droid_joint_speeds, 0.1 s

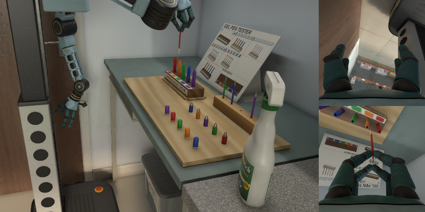R joints 57 26 -54 107 52 -99 -49, 506 -60 1178, 32 15 -93, -35 93 3, 0, tips 19 -6 131, 19 10 131, -19 6 129, -19 -5 130. L joints -12 21 -51 44 -147 48 -46, -20 284 642, -51 8 -86, 27 -93 -25, 112, tips 19 66 131, 19 -66 131, -19 -66 131, -19 66 131. Torso joints 899. Base. Camera 15 -1149 1323, 32 86 -40, 94 -32 5

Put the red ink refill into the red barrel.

[-0.03, -0.07, -0.10, -0.05, -0.11, 0.10, -0.04, 1.00, 0.000, 0.000, 0.000, 0.000, 0.000, 0.000, 0.000, 0.000, 0.000, 0.000, 0.000, 0.000, 0.00, 0.00, 0.00, 0.00, 0.00, 0.00, 0.00, 0.00, 0.000, 0.000, 0.000, 0.000, 0.000, 0.000, 0.000, 0.000, 0.000, 0.000, 0.000, 0.000, 0.000, 0.000, 0.000, 0.00]
